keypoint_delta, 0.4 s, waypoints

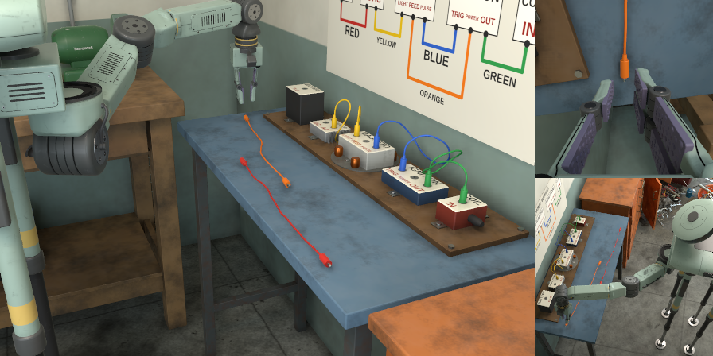R -64 464 1639, -2 99 12, -98 0 -22, 23. Base. Camera 542, 0 41 91, 100 1 0

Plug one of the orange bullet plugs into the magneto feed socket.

R503559488 B500500500
